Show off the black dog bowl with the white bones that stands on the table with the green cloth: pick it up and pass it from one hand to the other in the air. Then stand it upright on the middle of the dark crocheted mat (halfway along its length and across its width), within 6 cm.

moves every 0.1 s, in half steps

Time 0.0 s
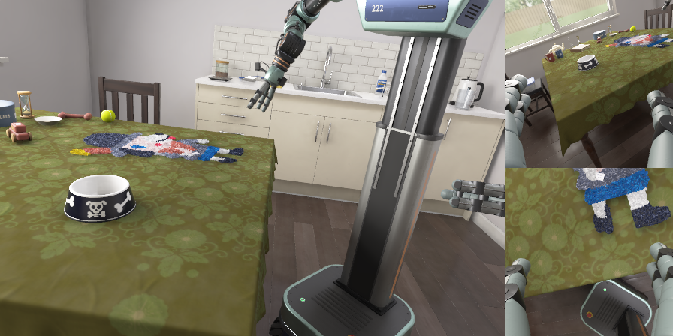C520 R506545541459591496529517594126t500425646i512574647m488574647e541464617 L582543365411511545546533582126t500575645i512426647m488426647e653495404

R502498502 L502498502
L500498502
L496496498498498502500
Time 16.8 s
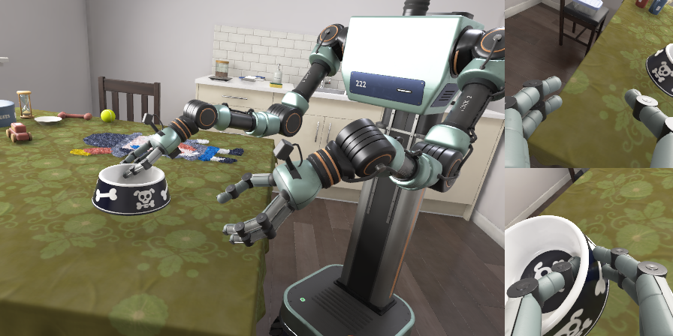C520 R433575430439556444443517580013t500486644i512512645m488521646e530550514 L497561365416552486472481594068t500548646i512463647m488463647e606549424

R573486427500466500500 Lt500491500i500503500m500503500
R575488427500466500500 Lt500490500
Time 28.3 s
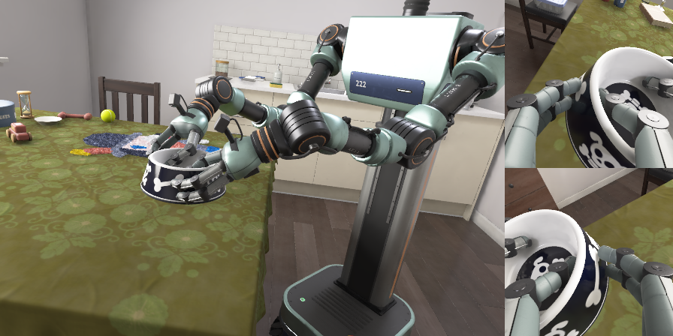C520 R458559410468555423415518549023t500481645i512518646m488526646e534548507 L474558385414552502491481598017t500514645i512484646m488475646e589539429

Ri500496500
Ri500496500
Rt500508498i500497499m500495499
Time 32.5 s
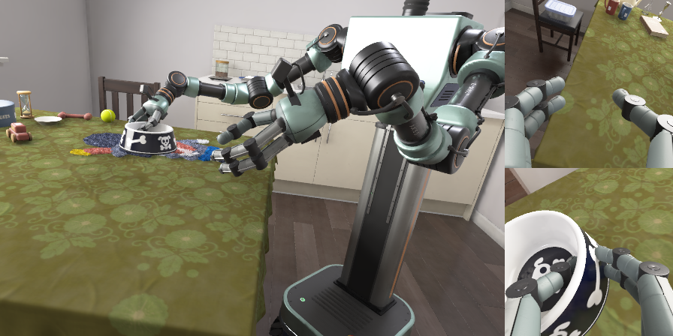C520 R412568499467556424416518551017t500484645i512514646m488524646e507536569 L493534365414552502491480598052t500535645i512466646m488466646e598535412

R455512597500502500500
R461512600500506500500
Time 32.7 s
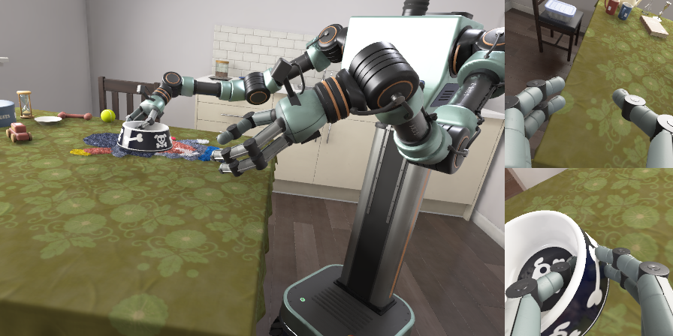C520 R407570509466556424416518551017t500484645i512514646m488524646e505532570 L493534365414552502491480598052t500535645i512466646m488466646e598535412

R471514601502510500500
R479514602502516498500
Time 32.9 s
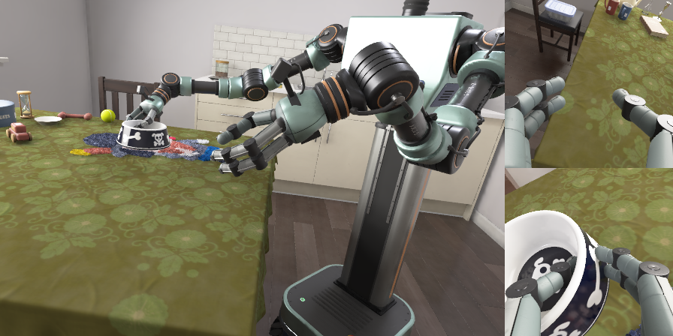C520 R403572520464557426418518554017t500484645i512514646m488524646e503529572 L493534365414552502491480598052t500535645i512466646m488466646e598535412

R490512605500520498500
R500512608500524500500
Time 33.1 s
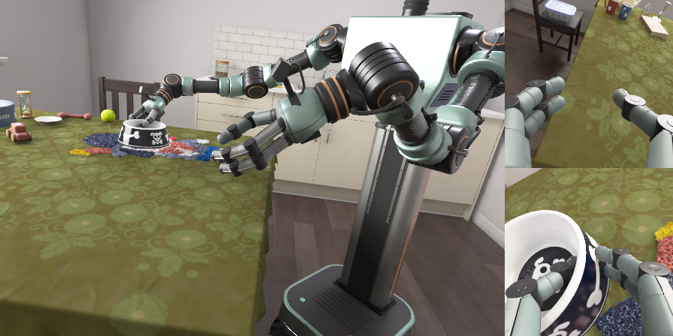C520 R401574531459557429422518559017t500484645i512514646m488524646e504528576 L493534365414552502491480598052t500535645i512466646m488466646e598535412

R508512610500530500500
R516510607500532500500
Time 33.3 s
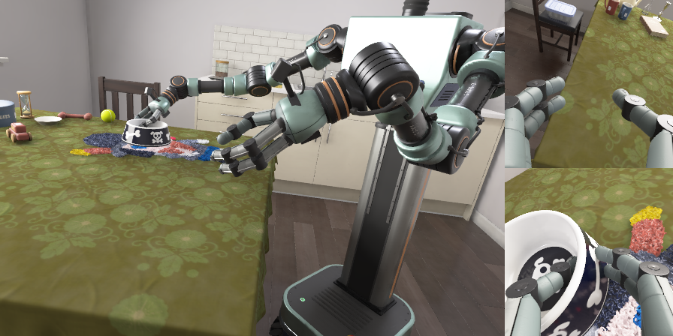C520 R401575543452557434428518568017t500484645i512514646m488524646e508527585 L493534365414552502491480598052t500535645i512466646m488466646e598535412

R522508604500534500500
R524510602500536500500
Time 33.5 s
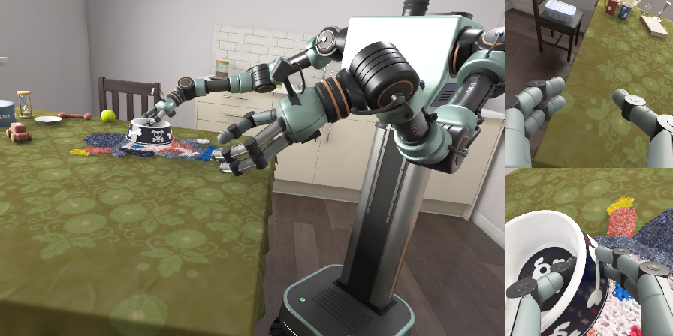C520 R403577555444557440437517576017t500484645i512514646m488524646e513523594 L493534365414552502491480598052t500535645i512466646m488466646e598535412

R525510600500534498500
R525510596500532498500
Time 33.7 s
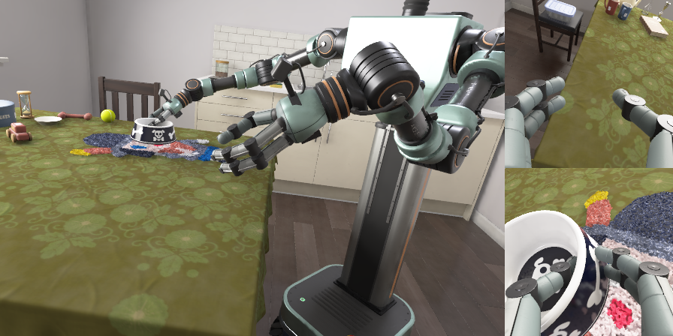C520 R405578565437558448447517583017t500484645i512514646m488524646e517517602 L493533365414552502491480598052t500535645i512466646m488466646e598535412

R523512594500532500500
R520516588498528500500
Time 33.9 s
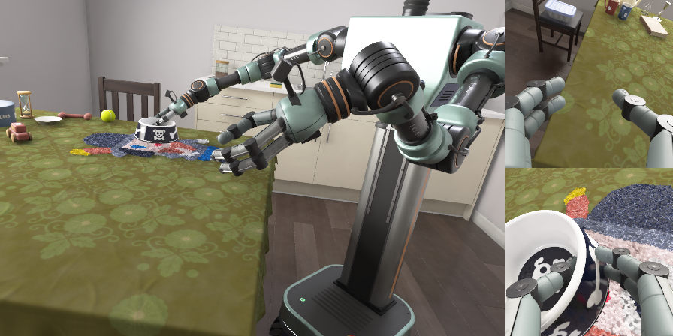C520 R406580576431558456457517589017t500484645i512514646m488524646e518511606 L493534365414552502491480598052t500535645i512466646m488466646e598535412

R511516573498520500500
R503514552498510500500
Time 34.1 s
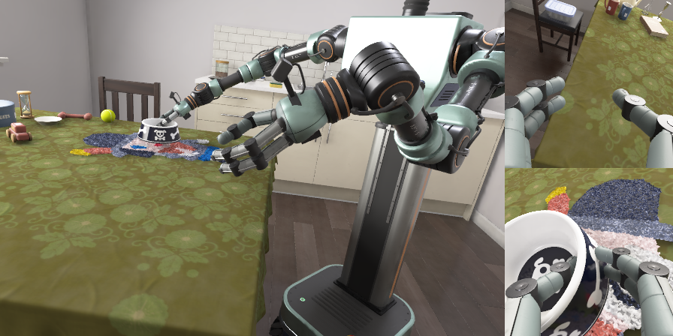C520 R407583584428558461464517592017t500484645i512514646m488524646e519509607 L493534365414552502491480598052t500535645i512466646m488466646e598535412

R503508528
R505502510
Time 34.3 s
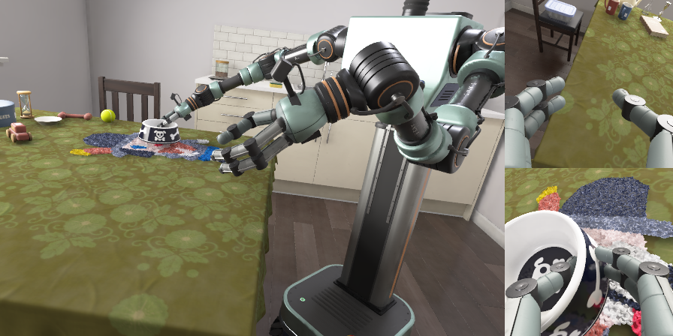C520 R407584587427558462466517592017t500484645i512514646m488524646e520512607 L493534365414552502491480598052t500535645i512466646m488466646e598535412

hold
hold
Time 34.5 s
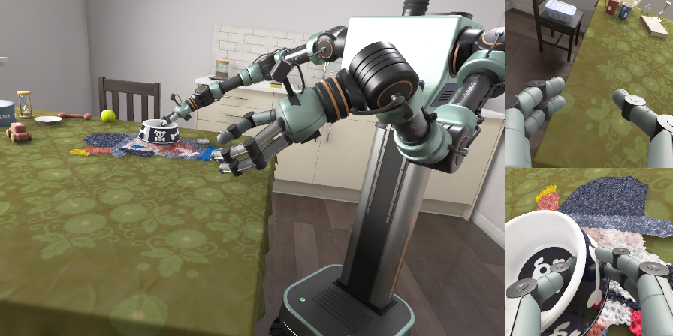C520 R407585588427558462466517592017t500484645i512514646m488524646e520513607 L493534365414552502491480598052t500535645i512466646m488466646e598535412

hold
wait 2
L506498497
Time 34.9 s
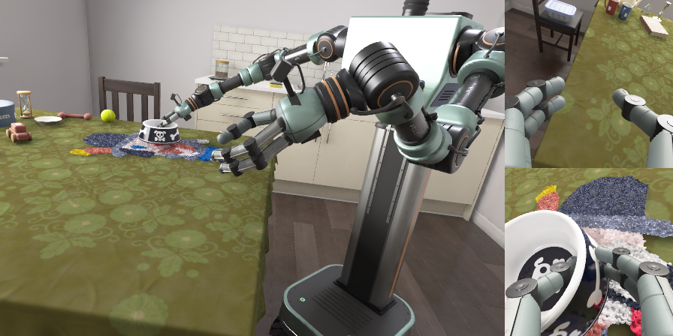C520 R407585588427558462466517592017t500484645i512514646m488524646e520513607 L493534365414552502491480598052t500535645i512466646m488466646e598535412

hold
hold
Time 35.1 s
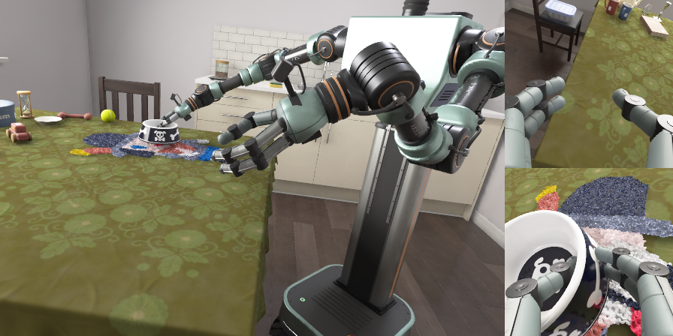C520 R407585588427558462466517592017t500484645i512514646m488524646e520513607 L493534364414552502491480598052t500535645i512466646m488466646e598535411

hold
R505508506498500498500
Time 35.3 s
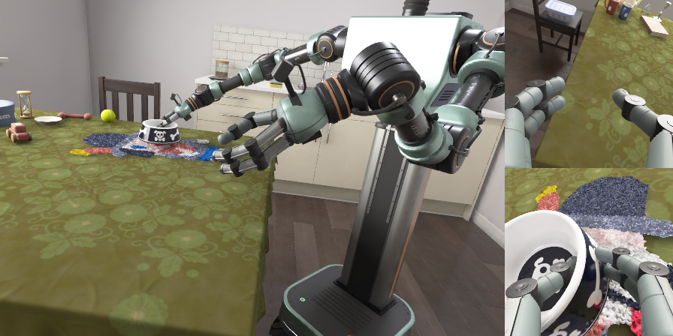C520 R407585588428558462466517592017t500484645i512514646m488524646e520513607 L493534364414552502491480598052t500535645i512466646m488466646e598535411

R503522510498500496500
R503532508
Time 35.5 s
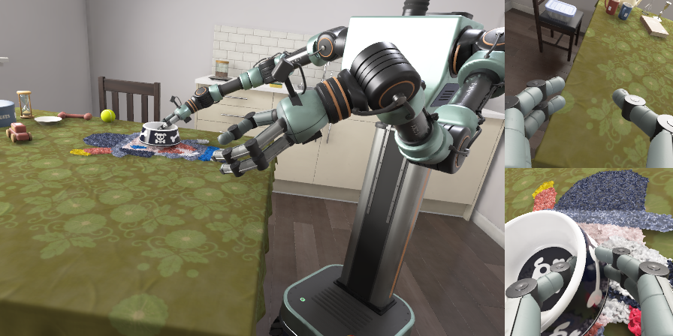C520 R407588589428559462466518592017t500484645i512514646m488524646e520517605 L493534364414552502491480598052t500535645i512466646m488466646e598535411

R502528504500500498500
R504522502 L504498500
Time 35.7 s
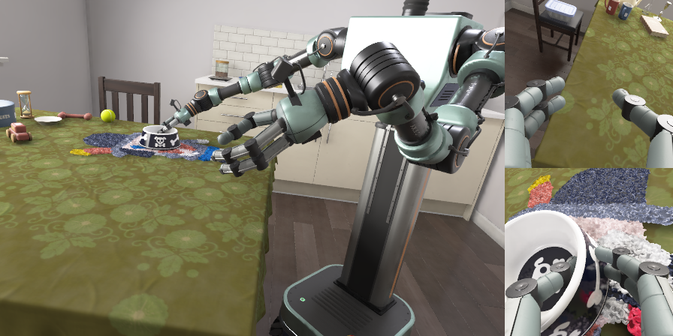C520 R407592589429559462466518592017t500484645i512514646m488524646e520521602 L493534365414552502491480598052t500535645i512466646m488466646e598535411

R504512500
R506504499
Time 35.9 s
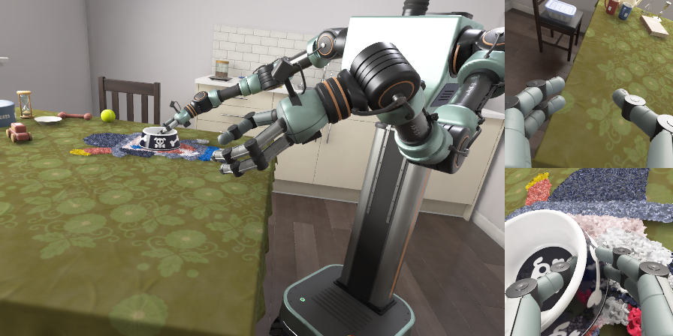C520 R407593589429559462466518592017t500484645i512514646m488523646e519523600 L493534364414552502491480598052t500535645i512466646m488466646e598535411

hold
hold
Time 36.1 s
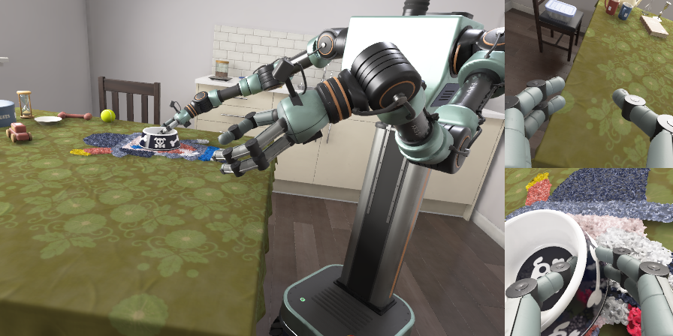C520 R407593589429559462466518592017t500484645i512514646m488523646e519523600 L493534364414552502491480598052t500535645i512466646m488466646e598535411

Rt500516493i500488495m500487496
Rt500505498i500496499m500495499
Rt500499500i500501500m500501500
Rt500498500i500502500m500502500
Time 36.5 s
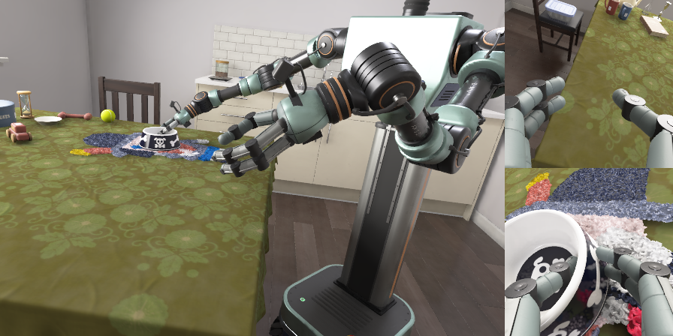C520 R407593589429559462466518592020t500483645i512516646m488525646e519523600 L493534364414552502491480598052t500535645i512466646m488466646e598535411

Rt500497500i500503500m500503500
Rt500496500i500503500m500503500
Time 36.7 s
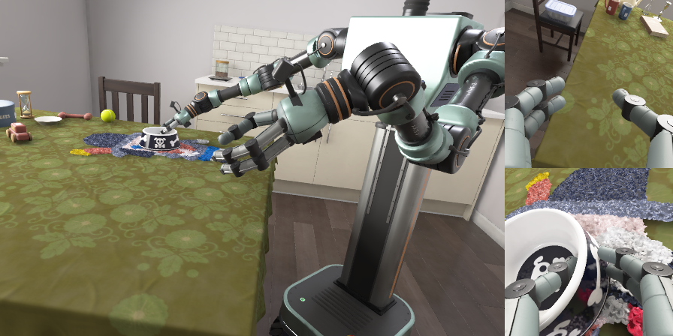C520 R407593589429559462466518592023t500482645i512517646m488526646e519523600 L493534364414552502491480598052t500535645i512466646m488466646e598535411

Rt500497500m500503500
Ri500502500
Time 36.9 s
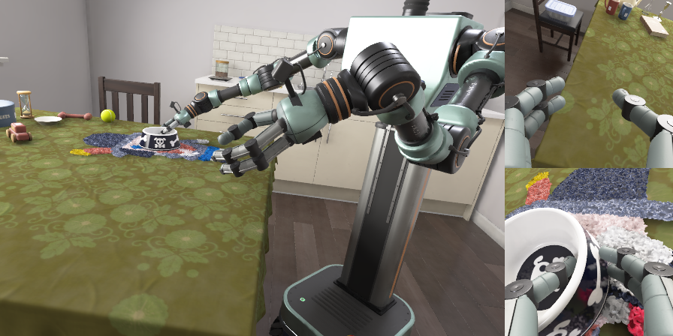C520 R407593589429559462466518592027t500479645i512519646m488528646e519524600 L493534364414552502491480598052t500535645i512466646m488466646e598535411

R504494500t500494500i500506500m500503500
R504474502t500483500i500515500m500512500
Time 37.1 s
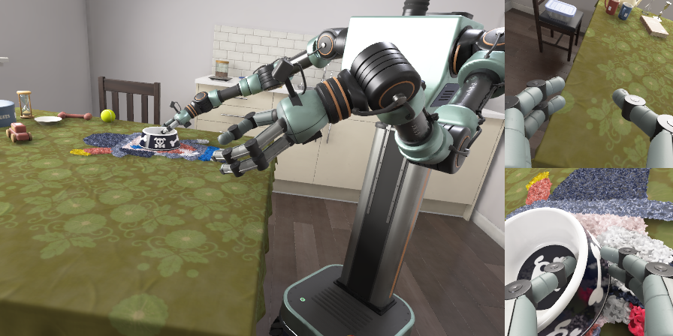C520 R407593589429559462466519592032t500476645i512522646m488530646e519523600 L493534364414552502491480598052t500535645i512466646m488466646e598535411

R504452502502498498500t500476500i500522500m500520500
R504440500507490489500t500479500i500522500m500519500
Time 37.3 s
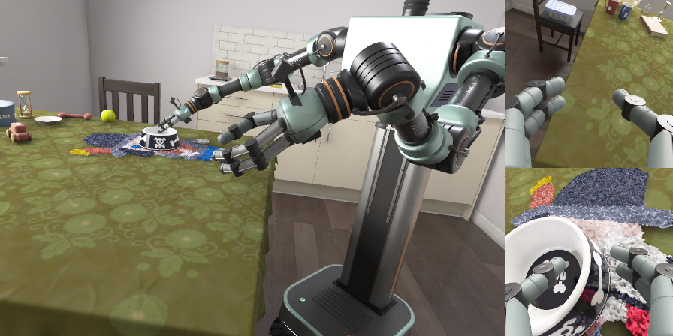C520 R407588589430561462465518592060t500461645i512535647m488542647e520519604 L493534365414552502491480598052t500535645i512466646m488466646e598535411

R502438496512484481500m500511500
R499442490514482477500t500495500m500502500
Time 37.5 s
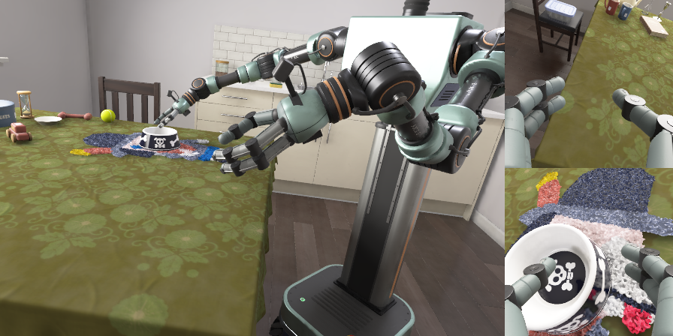C520 R407582589438568461460516590075t500454645i512544647m488549646e517512605 L493534365414552502491480598052t500535645i512466646m488466646e598535411

R498446482516482476500m500498500
R498444462516482476500
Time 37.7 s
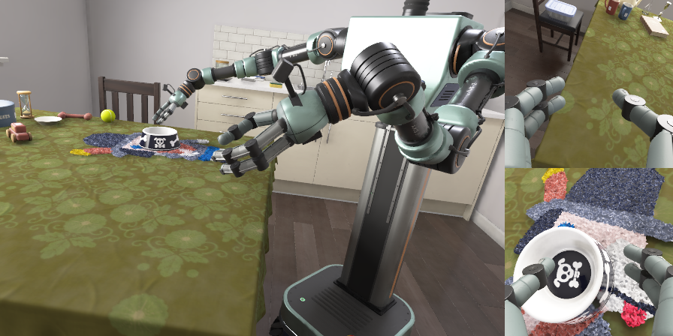C520 R406577586447575461456515588076t500453645i512546647m488547647e514510603 L493534364414552502491480598052t500535645i512466646m488466646e598535411

R500440440514482479500
R503436423513486485500
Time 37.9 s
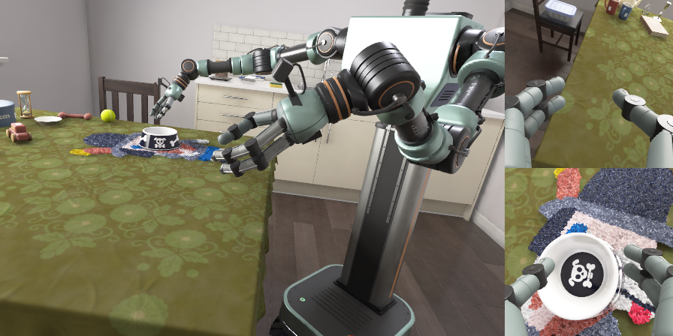C520 R406570579455581461451514586076t500453645i512546646m488547646e512509601 L493534364414552502491481598052t500535645i512466646m488466646e598535411

R504442419509492489500
R505450427
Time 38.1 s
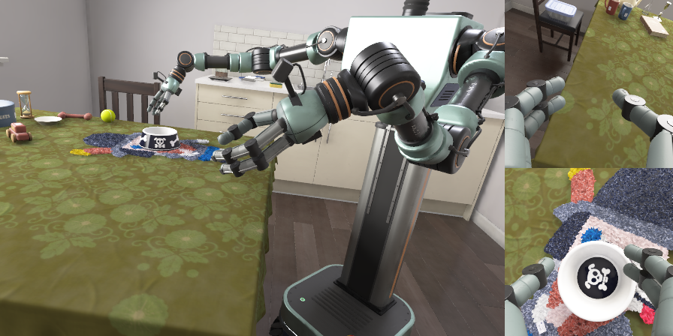C520 R406566572458583463450513586076t500453645i512546646m488547646e510509599 L493534364414552502491480598052t500535645i512466646m488466646e598535411

R505464443500498498500
R505480469
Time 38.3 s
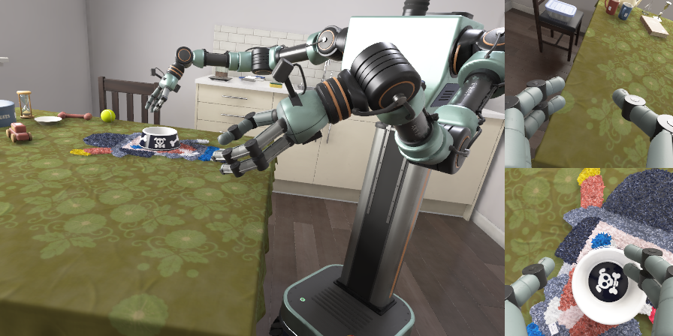C520 R406562565459583463450514585076t500453645i512546646m488547646e509509599 L493534364414552502491480598052t500535645i512466646m488466646e598535411

hold
R504496500
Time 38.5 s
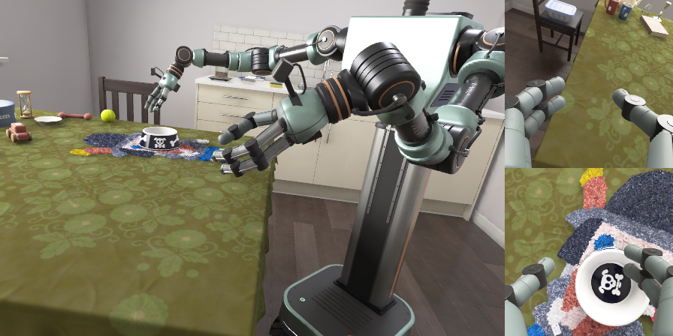C520 R406562565460583463450514585076t500453645i512546646m488547646e509509598 L493534364414552502491480598052t500535645i512466646m488466646e598535411

hold
hold
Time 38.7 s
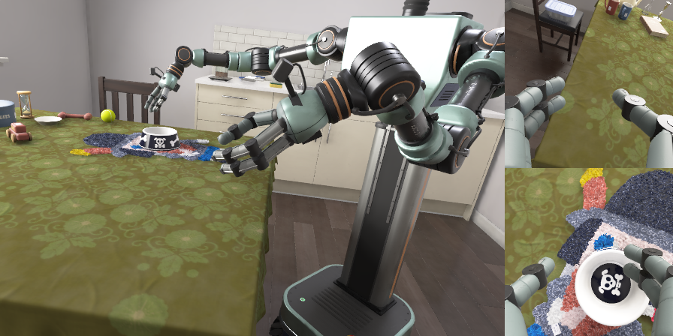C520 R406561565460583463450514585076t500453645i512546646m488547646e509509598 L493534365414552502491480598052t500535645i512466646m488466646e598535411

hold
hold
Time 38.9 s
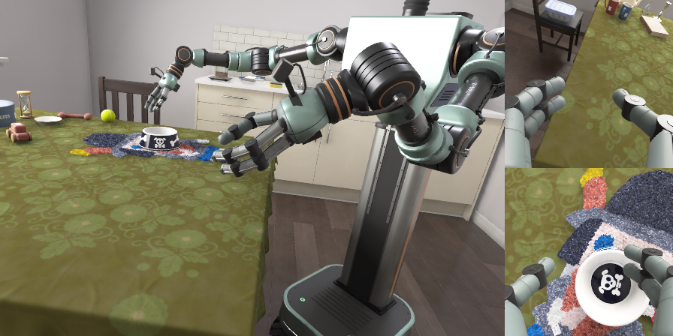C520 R406561565460583462450514585076t500453645i512546646m488547646e509509598 L493534364414552502491480598052t500535645i512466646m488466646e598535411

hold
hold
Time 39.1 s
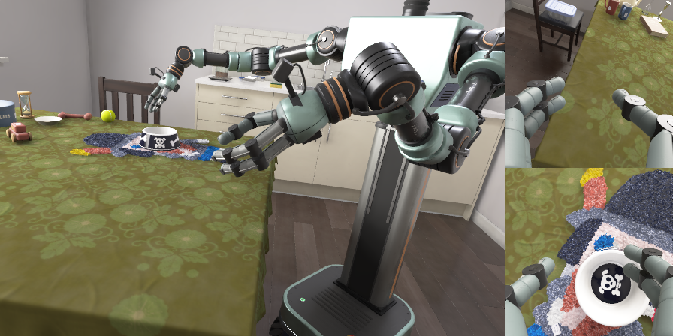C520 R406561565460583462450514585076t500453645i512546646m488547646e509509598 L493534364414552502491480598052t500535645i512466646m488466646e598535411

hold
hold
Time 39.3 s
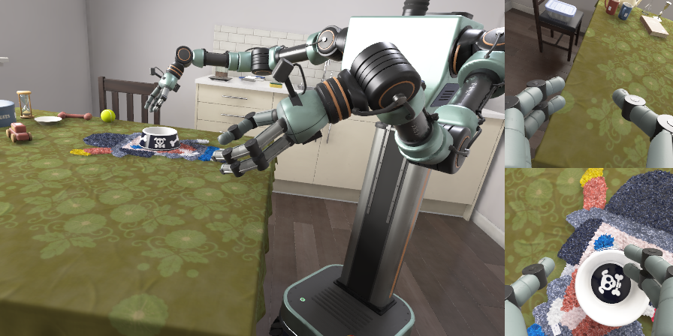C520 R406562565460583462450514585076t500453645i512546646m488547646e509509598 L493534364414552502491480598052t500535645i512466646m488466646e598535411

done
